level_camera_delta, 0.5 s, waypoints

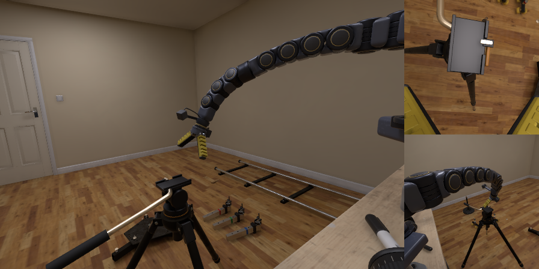R -49 180 651, -43 88 -17, -60 -14 79, 88. Camera 1121, -1 18 98, 100 5 0

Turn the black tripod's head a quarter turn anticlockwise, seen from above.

R502480501500500500500
